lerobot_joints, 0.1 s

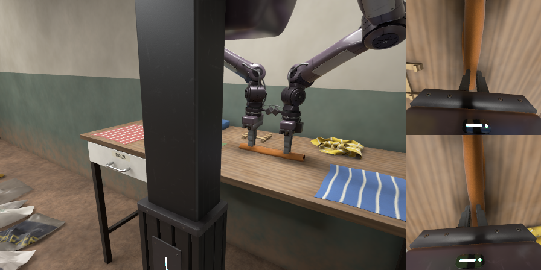R joints 61 18 -100 71 -62 -20 50, 446 -74 887, 0 0 -100, 100 0 0, 14. L joints 62 18 -103 71 -61 -19 52, 447 73 887, 0 0 -100, -100 0 0, 14. Torso joints 945. Base. Camera -460 -284 1202, 80 53 -28, 56 -83 0
{"right_j1.pos": 60.6, "right_j2.pos": 18.3, "right_j3.pos": -100.1, "right_j4.pos": 71.1, "right_j5.pos": -62.1, "right_j6.pos": -20.4, "right_j7.pos": 50.4, "right_grip.pos": 12, "left_j1.pos": 62.2, "left_j2.pos": 17.8, "left_j3.pos": -102.8, "left_j4.pos": 71.2, "left_j5.pos": -60.8, "left_j6.pos": -18.6, "left_j7.pos": 51.6, "left_grip.pos": 12, "t1.pos": 945.1, "forward.pos": 0.0, "left.pos": 0.0, "turn_left.pos": 0.0}

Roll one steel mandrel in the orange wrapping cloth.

{"right_j1.pos": 60.7, "right_j2.pos": 17.4, "right_j3.pos": -100.0, "right_j4.pos": 68.8, "right_j5.pos": -62.1, "right_j6.pos": -19.4, "right_j7.pos": 49.2, "right_grip.pos": 12, "left_j1.pos": 62.2, "left_j2.pos": 16.9, "left_j3.pos": -102.7, "left_j4.pos": 69.1, "left_j5.pos": -60.8, "left_j6.pos": -17.7, "left_j7.pos": 50.6, "left_grip.pos": 13, "t1.pos": 944.7, "forward.pos": 0.0, "left.pos": 0.0, "turn_left.pos": 0.0}
